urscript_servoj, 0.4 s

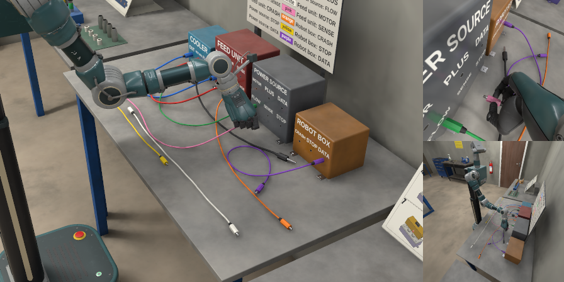R joints 25 0 16 76 156 78 -98, 610 -304 38, 32 26 -91, 3 -96 -27, 0, tips 17 37 105, 18 60 107, 6 45 62, -10 44 56, -22 42 51. Torso joints 808. Base. Camera -196 -1547 989, 39 72 -57, 88 -48 0
servoj([0.4327, -0.0029, 0.2747, 1.3178, 2.7295, 1.3532, -1.7122])
rq_move(254)
set_thumb([0.017, 0.037, 0.105])
set_index([0.018, 0.060, 0.107])
set_middle([0.006, 0.045, 0.062])
set_ring([-0.010, 0.044, 0.056])
set_little([-0.022, 0.042, 0.051])
set_torso([0.808])
set_base([0.000, 0.000, 0.0000])

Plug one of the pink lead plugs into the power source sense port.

servoj([0.5476, 0.0115, 0.2702, 1.1448, 2.6913, 1.3259, -1.6541])
rq_move(255)
set_thumb([0.019, 0.047, 0.099])
set_index([0.020, 0.050, 0.102])
set_base([0.000, 0.000, -0.0001])
